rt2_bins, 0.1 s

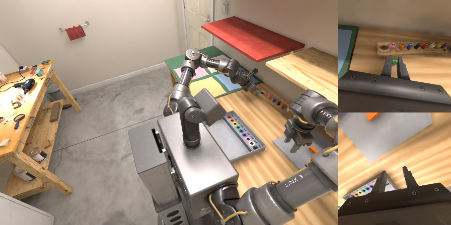R 475 -90 147, 0 0 -100, -34 -94 0, 44. L 666 333 90, 71 -15 -69, -21 -98 0, 14. Base. Camera -78 -355 860, 13 71 -70, 93 -33 -16

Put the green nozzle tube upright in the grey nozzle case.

0 128 128 128 128 128 128 154 120 121 128 128 129 115 232 128 128 128
